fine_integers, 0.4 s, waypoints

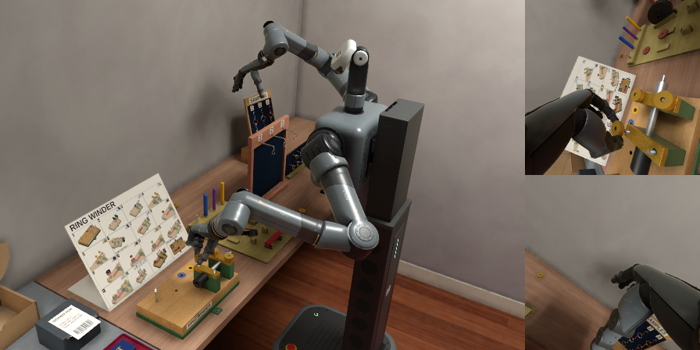R 501 -67 432, 0 0 -100, 100 0 0, 96, tips 17 -13 122, 29 106 123, 6 107 125, -18 107 121. L 268 561 146, 24 29 -93, -88 47 -7, 11, tips 17 -27 123, 25 -64 124, 6 -45 63, -14 -42 57. Base. Camera -501 1527 1069, 44 -76 -47, -85 -52 4
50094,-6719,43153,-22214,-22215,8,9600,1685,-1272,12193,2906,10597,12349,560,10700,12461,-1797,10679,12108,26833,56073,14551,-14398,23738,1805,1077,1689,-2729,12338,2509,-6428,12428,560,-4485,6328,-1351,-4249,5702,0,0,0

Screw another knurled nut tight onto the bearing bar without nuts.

50079,-6730,43151,-22215,-22215,4,9600,1682,-1266,12195,2905,10593,12351,560,10697,12462,-1797,10676,12109,26866,56254,14350,-14443,23795,1736,0,1889,-4229,11938,2409,-5030,11937,560,-4487,6320,-1341,-4253,5695,3,1,-3
